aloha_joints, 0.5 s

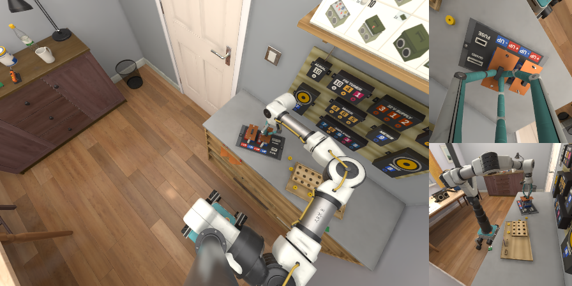R joints 102 5 -108 80 103 -75 -32, 618 93 118, 0 1 -100, -23 97 1, 7, tips 0 -17 199, 7 4 198, -3 4 199. Torso joints 364. Base. Camera 51 35 1045, 31 26 -92, 63 -77 0
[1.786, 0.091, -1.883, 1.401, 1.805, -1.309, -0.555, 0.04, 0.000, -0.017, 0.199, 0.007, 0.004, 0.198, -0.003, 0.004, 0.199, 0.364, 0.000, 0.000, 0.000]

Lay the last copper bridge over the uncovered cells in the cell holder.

[1.774, 0.078, -1.888, 1.389, 1.796, -1.311, -0.578, 0.00, 0.000, -0.001, 0.194, 0.001, -0.004, 0.195, 0.007, -0.014, 0.192, 0.364, 0.000, 0.000, 0.000]
